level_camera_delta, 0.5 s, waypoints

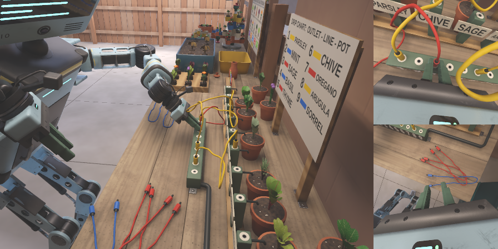R -246 304 410, 41 89 20, 46 -1 -89, 27. L 53 503 850, 72 69 -9, -12 0 -99, 13. Base. Camera 1370, 1 50 86, 100 -2 0

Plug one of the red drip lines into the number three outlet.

R502500500500500500500 L501507501501500503487 B500500500
